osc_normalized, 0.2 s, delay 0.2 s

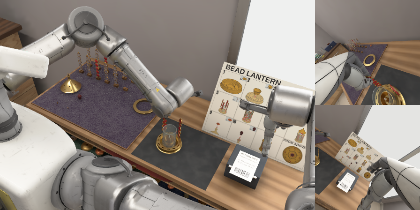R 474 -500 322, -1 0 -100, 100 0 -1, 104, tips 9 -10 133, 25 112 135, 6 113 135, -11 113 131. L 586 -114 128, 1 2 -100, -54 -84 -2, 0, tips 17 -41 134, 18 -57 135, 7 -49 68, -11 -47 60. Base. Camera -176 -509 939, 65 37 -67, 50 -86 2

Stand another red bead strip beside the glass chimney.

[0.000, 0.000, 0.000, 0.000, 0.000, 0.000, -1.00, 0.000, 0.000, 0.000, 0.000, 0.000, 0.000, 0.000, 0.000, 0.000, 0.000, 0.000, 0.000, 0.001, -0.001, -0.021, 0.000, 0.000, 0.000, 1.00, 0.000, 0.000, 0.000, 0.000, 0.000, 0.000, 0.000, 0.000, 0.000, 0.000, 0.000, 0.000, 0.000, 0.000, 0.000]
